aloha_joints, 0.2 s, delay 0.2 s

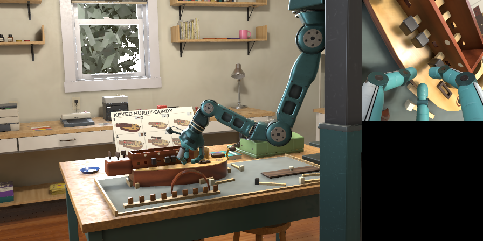R joints -48 13 104 6 -82 112, 452 305 112, 54 -13 -83, 19 -94 27, 23, tips 0 -20 152, 17 10 152, -17 10 152. Torso joints 683. Base. Camera -971 1074 503, 88 -46 -14, -47 -88 -3
[-0.838, 0.233, 1.823, 0.113, -1.432, 1.961, 0.16, 0.000, -0.020, 0.152, 0.017, 0.010, 0.152, -0.017, 0.010, 0.152, 0.683, 0.000, 0.000, 0.000]

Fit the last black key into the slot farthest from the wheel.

[-0.837, 0.237, 1.831, 0.113, -1.444, 1.962, 0.19, 0.000, -0.023, 0.152, 0.019, 0.011, 0.152, -0.020, 0.012, 0.152, 0.683, 0.000, 0.000, 0.000]
